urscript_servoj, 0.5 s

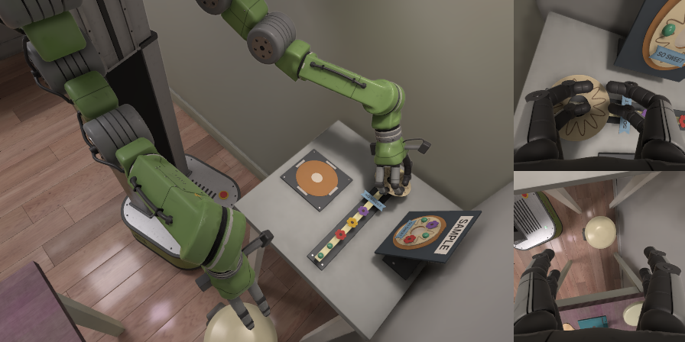R joints 17 -11 65 59 131 139 133, 509 -310 135, 10 5 -99, 93 -37 7, 126, tips 18 -74 147, 18 74 147, -18 74 147, -18 -74 147. L joints 1 14 35 40 36 -66 99, 721 141 56, 56 -26 -79, -12 -97 23, 16, tips 18 16 131, 18 -16 131, -18 -20 133, -18 21 133. Torso joints 749. Base. Camera 596 -430 775, -25 48 -84, 85 53 5
servoj([0.2985, -0.1897, 1.1268, 1.0372, 2.2908, 2.4258, 2.3182]) # right
rq_move(0) # right
set_thumb([0.018, -0.074, 0.147]) # right
set_index([0.018, 0.074, 0.147]) # right
set_middle([-0.018, 0.074, 0.147]) # right
set_ring([-0.018, -0.074, 0.147]) # right
servoj([0.0150, 0.2472, 0.6189, 0.7062, 0.6368, -1.1469, 1.7255]) # left
rq_move(223) # left
set_thumb([0.018, 0.016, 0.131]) # left
set_index([0.018, -0.016, 0.131]) # left
set_middle([-0.018, -0.020, 0.133]) # left
set_ring([-0.018, 0.021, 0.133]) # left
set_torso([0.749])
set_base([0.000, 0.000, 0.0000])

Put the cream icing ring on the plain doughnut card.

servoj([0.0175, 0.2452, 0.6277, 0.7091, 0.6404, -1.1595, 1.7302]) # left
rq_move(224) # left
set_middle([-0.018, -0.003, 0.122]) # left
set_ring([-0.018, 0.002, 0.121]) # left
set_base([0.000, 0.000, 0.0004])
